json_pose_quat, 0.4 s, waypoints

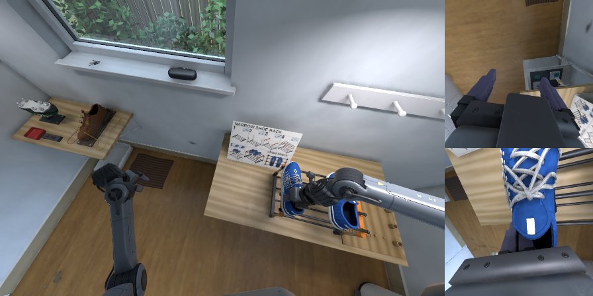R 286 -315 1078, 7 20 -98, -32 -92 -21, 8. L 420 380 1070, 0 0 -100, 78 -62 0, 94. Base. Camera 222 -7 1791, 45 -5 -89, -12 -99 0
{"right": {"position": [0.286, -0.315, 1.078], "rotation": [0.103, -0.980, 0.167, -0.018], "gripper": 0.008}, "left": {"position": [0.420, 0.380, 1.070], "rotation": [0.000, 0.900, 0.436, 0.001], "gripper": 0.094}, "base": [0.000, 0.000, 0.000]}

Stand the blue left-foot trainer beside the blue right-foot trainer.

{"right": {"position": [0.259, -0.398, 1.078], "rotation": [0.099, -0.981, 0.162, -0.023], "gripper": 0.000}, "left": {"position": [0.420, 0.379, 1.070], "rotation": [0.001, 0.902, 0.433, 0.000]}}
